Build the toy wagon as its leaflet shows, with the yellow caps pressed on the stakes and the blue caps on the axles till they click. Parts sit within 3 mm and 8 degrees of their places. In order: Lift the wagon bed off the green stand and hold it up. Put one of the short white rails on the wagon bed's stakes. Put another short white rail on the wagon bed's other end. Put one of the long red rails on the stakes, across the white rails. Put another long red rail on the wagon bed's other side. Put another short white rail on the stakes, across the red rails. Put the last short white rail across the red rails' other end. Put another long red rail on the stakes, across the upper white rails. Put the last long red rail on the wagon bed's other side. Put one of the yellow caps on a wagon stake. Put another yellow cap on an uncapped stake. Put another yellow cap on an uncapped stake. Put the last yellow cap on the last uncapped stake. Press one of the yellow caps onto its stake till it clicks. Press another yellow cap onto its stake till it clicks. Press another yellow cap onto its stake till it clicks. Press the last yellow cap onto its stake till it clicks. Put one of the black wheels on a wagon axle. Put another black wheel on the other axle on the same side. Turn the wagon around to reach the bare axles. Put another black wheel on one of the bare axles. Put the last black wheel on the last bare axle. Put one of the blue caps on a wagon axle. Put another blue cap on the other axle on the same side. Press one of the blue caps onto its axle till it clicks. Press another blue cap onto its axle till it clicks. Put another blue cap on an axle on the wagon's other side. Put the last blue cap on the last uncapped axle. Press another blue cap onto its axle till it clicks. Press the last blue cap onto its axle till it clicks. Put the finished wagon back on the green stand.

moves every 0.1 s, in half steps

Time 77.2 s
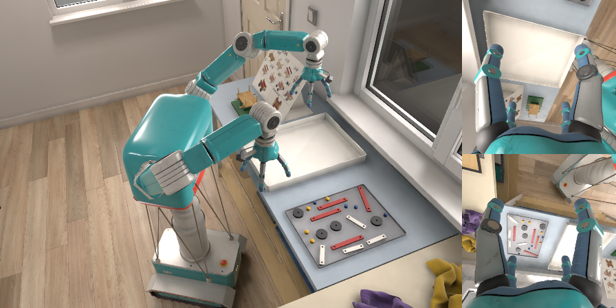C543 R514704447499600500523500597126t500427623i572500623m500572623r428500623e452664412 L565702547499600500477500403126t500573623i573500623m500427623r427500623e506666586

R498498501 L498496501
R498492501 L498492501
R498480501e506496493 L498480499e510496511
R496464501e509486488 L496466499e516488517
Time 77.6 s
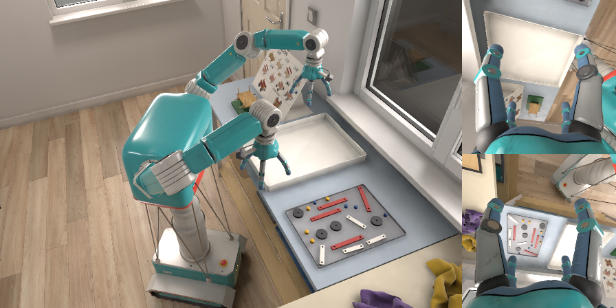C543 R514701447499600500522500597126t500427623i572500623m500572623r428500623e452664412 L565699547499600500477500403126t500573623i573500623m500427623r427500623e507665586

R496454499e509476490 L498452501e515480514
R498444499e510472494 L498444501e512476503
R498444499e509468498 L498442501e509472498
R498452501e505468497 L498452499e506472500
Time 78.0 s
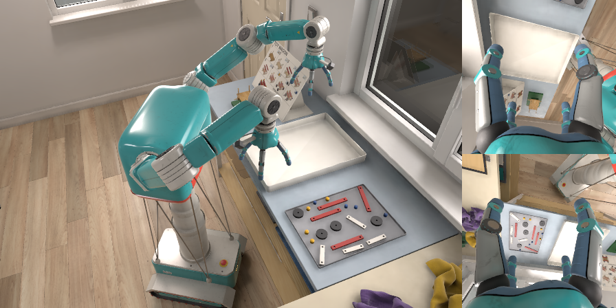C543 R514690447499600500523500597126t500427623i572500623m500572623r428500623e454657410 L565687547500600500477500403126t500573623i573500623m500427623r427500623e510660587

R498458501e505468497 L498458499e506472502
R500458500e505468497 L498458499e506470502
R500456500e505468497 L498458499e506470502
R498454499e507470496 L500454500e506470500
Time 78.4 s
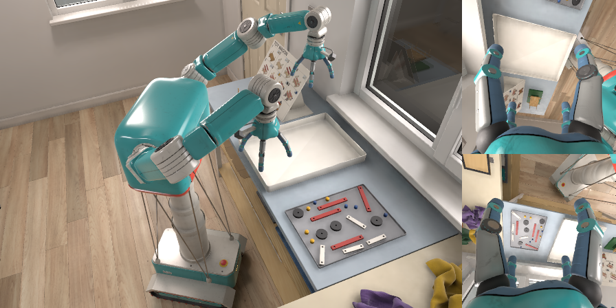C543 R514681447499600500523500597126t500427623i572500623m500572623r428500623e456650410 L565679547499600500477500403126t500573623i573500623m500427623r427500623e511654587

R498456501e507470496 L500456500e506470500
R498464501e508472494 L498464499e509472506
R498478499e508484492 L498478501e510482511
R498490499e506498493 L499490502e506496508
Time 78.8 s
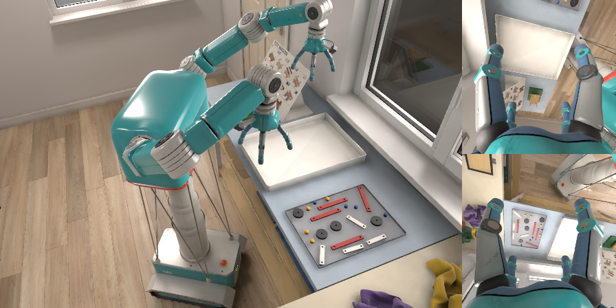C543 R514675447499600500523500597126t500427623i572500623m500572623r428500623e457645408 L565673547500600500477500403126t500573623i573500623m500427623r427500623e513648588

Re505504497
hold
hold
hold
B498500499
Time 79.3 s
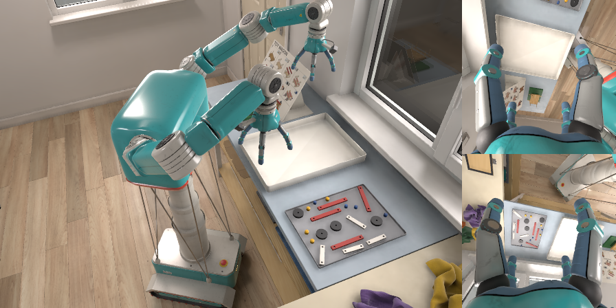C543 R514675447499600500522500597126t500427623i572500623m500572623r428500623e458645408 L565673547499600500477500403126t500573623i573500623m500427623r427500623e513648588

B488500494
B474500487
B460500480
B450500475
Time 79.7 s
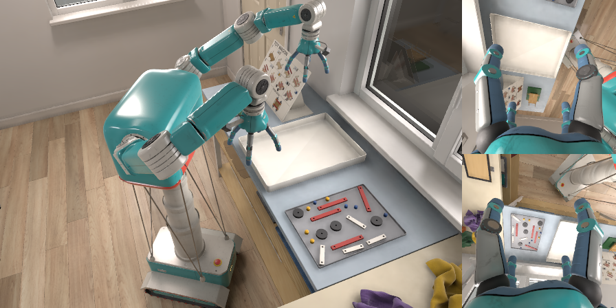C543 R502675447499600500525500597126t500427623i572500623m500572623r428500623e444645410 L556673546499600500474500403126t500573623i573500623m500427623r427500623e505648589

B445500470
L500500498 B444500467
B448499468
R498498500 B457498471
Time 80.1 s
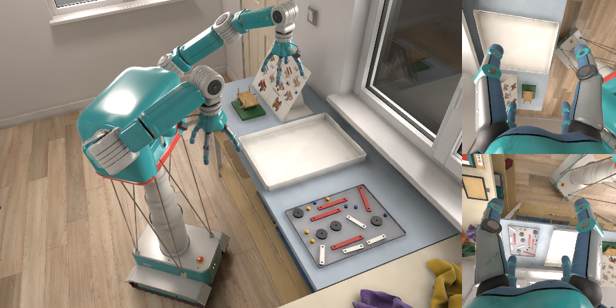C543 R474675449500600500531500595126t500427623i572500623m500572623r428500623e415645415 L534673544499600500468500405126t500573623i573500623m500427623r427500623e486648590

B469498472
B484497476
hold
R508500497 L506502499
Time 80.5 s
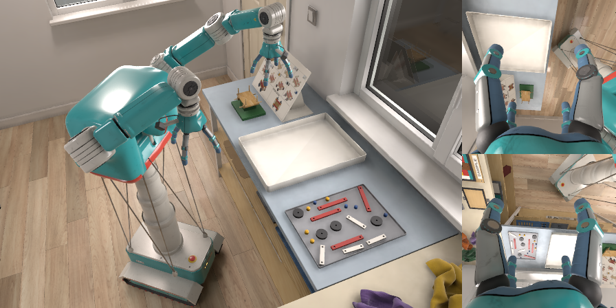C543 R463675448500600500535500594126t500427623i572500623m500572623r428500623e402645417 L526673540500600500464500407126t500573623i573500623m500427623r427500623e481648589

L501498506
hold
hold
hold
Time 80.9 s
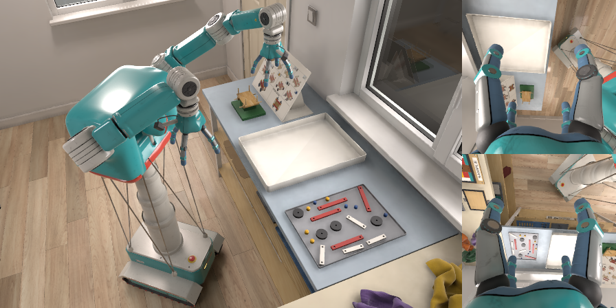C543 R462675448500600500536500593126t500427623i572500623m500572623r428500623e401645417 L526672540500600500464500407126t500573623i573500623m500427623r427500623e481648589

hold
hold
hold
R498514518509496509500t500502500i498500500m500498500r502500500e507498507 L491504527 B500500500
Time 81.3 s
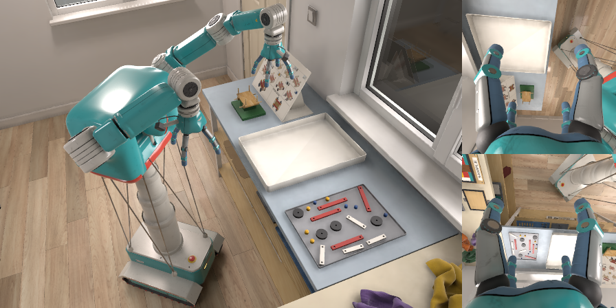C543 R462675448499600500536500593126t500427623i572500623m500572623r428500623e401645417 L527673540499600500464500407126t500573623i573500623m500427623r427500623e481648589

R502534536518490518500t500511500i489500500m500489500r511500500e521504511 L489516557
R501550557527484529500t500512500i488500500m500488500r512500500e541522509 L487530593
R500562566536480537500t500511499i490500499m500490499r510500499e557540509 L480540612500502500500
R499568572541480541500t500507501i488500502m500488502r512500502 L477548620
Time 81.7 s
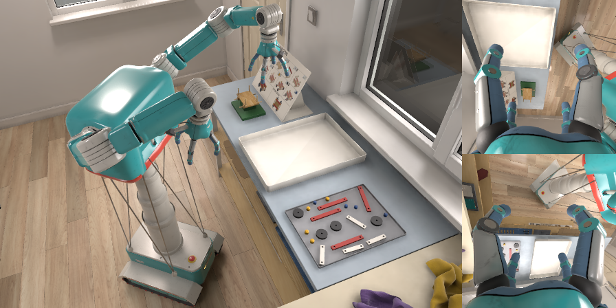C543 R462686459478596518527488596108t500439623i561500623m500561624r439500623e409649419 L524679558500600500463500407126t500573623i573500623m500427623r427500623e482649612

R496570578543482542500t500497500i499500500m500499500r501500500 L475550620500502500500
R492562578545484540500t500498500i500500499m500500499r500500499 L475554620
R489556573546486538500t500499499i503500499m500503499r497500499 L475556618500502502500
R487548569548488538500t500508500i488500500m500488500r512500500 L478558616
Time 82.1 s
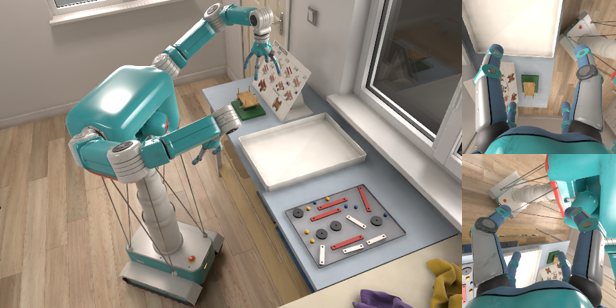C543 R460699476448574542522464591105t500439623i558500623m500558623r442500623e423664422 L519691584500600500462500407126t500573623i573500623m500427623r427500623e475657638

R490542565548490538500t500502500i501500500m500501500r499500500 L478562614500502500500
R490534561548492538500 L478566612
R489530559550494538500 L478568614502502500500
R491524553550496538500 L478568612502502500500
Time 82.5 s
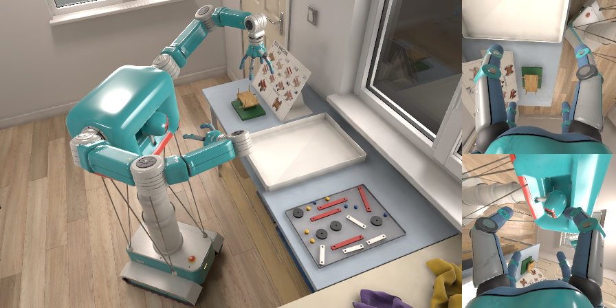C543 R458707490428537559531441575102t500442623i558500624m500558624r442500624e432682426 L515706608500600500461500408126t500573623i573500623m500427623r427500623e462665657

R494520548550498536500 L479570608500502500500
R497516544550500536500 L479574608500502500500
R499514540550500536500e509600527 L479576606
R502514534550504536500 L479578604500502500500
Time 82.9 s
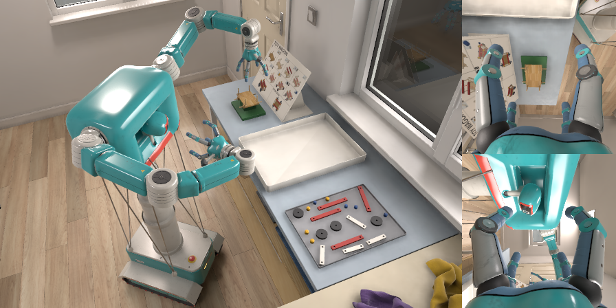C543 R457710500423493563548428550104t500441623i559500623m500559623r441500623e435702432 L511723632500600500460500408126t500573623i573500623m500427623r427500623e448670668

R505512529550506538500 L479580602
R509510523550508536500 L480580600
R512514520550508536500 L480582600502502500500
R514516516548510538500 L482584597e481512510
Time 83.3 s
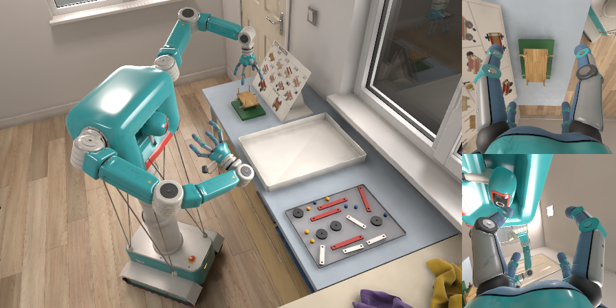C543 R460712505435449556570432520104t500441623i559500623m500559623r441500623e434722439 L507741654500600500459500409126t500573623i573500623m500427623r427500623e438671672

R517520510548512538500 L483584587
R519522506548514538500 L489572557
R522526503548514538500 L492558529
R522530501545516540500 L497530510
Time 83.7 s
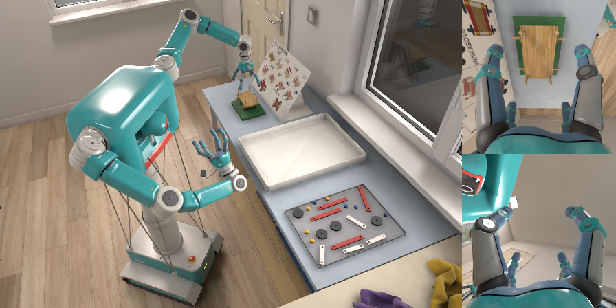C543 R465716506459417537588453491104t500441623i559500623m500559623r441500623e429739449 L504758667500600500458500409126t500573623i573500623m500427623r427500623e439673672

R520532498543516542500 L500508502
R518530498543518540500 L498498500
R518530498540518537500
R516524498533514530500
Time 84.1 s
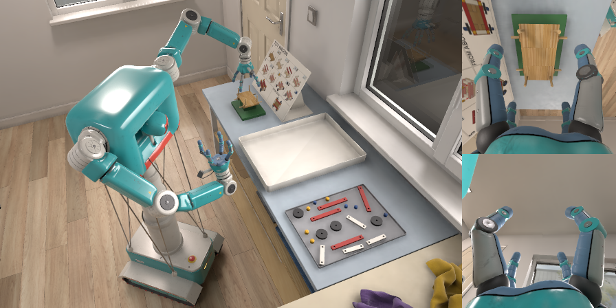C543 R470723505489401510594487469104t500441623i559500623m500559623r441500623e420752459 L504759667500600500458500409126t500573623i573500623m500427623r427500623e439673672

R512518497524508521500
R504508499511504511500
hold
R498498500500500500500
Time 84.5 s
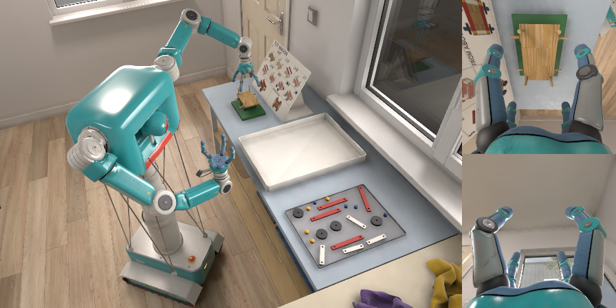C543 R472726504500400500593500464104t500441623i559500623m500559623r441500623e417755463 L504759667500600500458500409126t500573623i573500623m500427623r427500623e439673672

hold
hold
hold
R498494502 L498496500
hold
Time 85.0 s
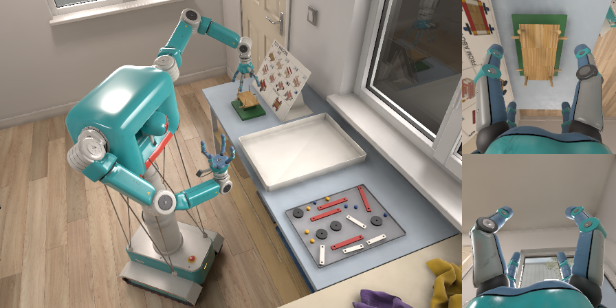C543 R472726505500400500594500465104t500441623i559500623m500559623r441500623e418755463 L504759667500600500458500409126t500573623i573500623m500427623r427500623e439673672

L498496500
R498496500
hold
hold
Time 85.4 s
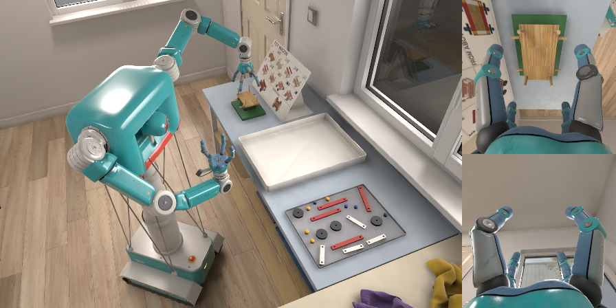C543 R472725505500400500594500465104t500441623i559500623m500559623r441500623e418755463 L504758667500600500458500409126t500573623i573500623m500427623r427500623e439673672

L503514494500502500500
L506532487
L506538485
L506532487
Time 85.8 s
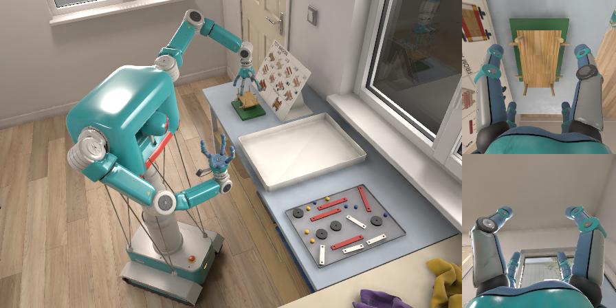C543 R472725505500400500594500465104t500441623i559500623m500559623r441500623e417755463 L506765664500600500458500409126t500573623i573500623m500427623r427500623e443674671

L503516492
L500504496
hold
hold
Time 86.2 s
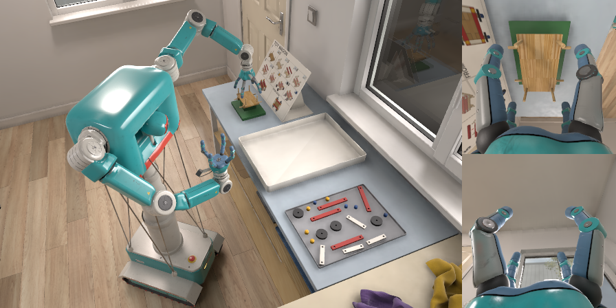C543 R472725505500400500594500465104t500441623i559500623m500559623r441500623e417755463 L506767663500600500458500409126t500573623i573500623m500427623r427500623e445674670

L498518502
L496540501
L498550500
L500550500
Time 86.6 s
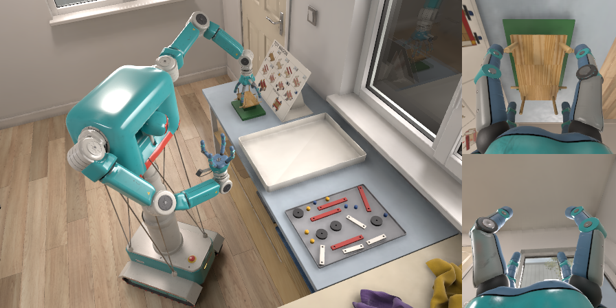C543 R472725505500400500594500465104t500441623i559500623m500559623r441500623e417755463 L506776663500600500458500409126t500573623i573500623m500427623r427500623e449675669

L500538500498502498500
L498526500
L498520502500500500500
L498518502
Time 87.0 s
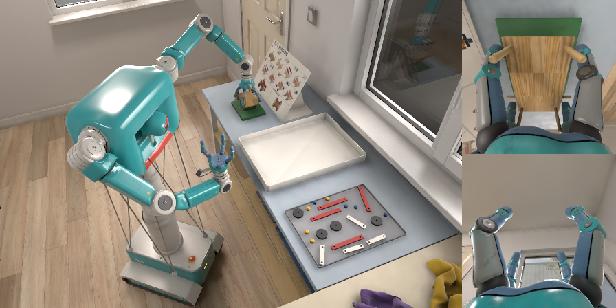C543 R472725505500400500594500465104t500441623i559500623m500559623r441500623e417755463 L506782663500600500457500410126t500573623i573500623m500427623r427500623e453678667

L500510500
hold
hold
Lt500496500i495500500m500504500r505500500
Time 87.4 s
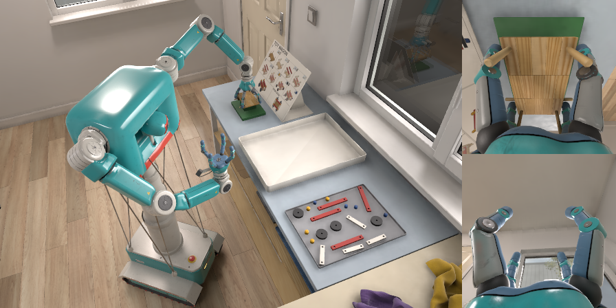C543 R472725505500400500594500465104t500441623i559500623m500559623r441500623e418755463 L506783663500600500457500410126t500573623i573500623m500427623r427500623e454678667

Lt500488500i499500500m500512500r512500500
Lt500492501m500508501r504500501
L498498500t500496503i490500504m500509504r508500504
Lt500491504i477500506m500519506r517500506
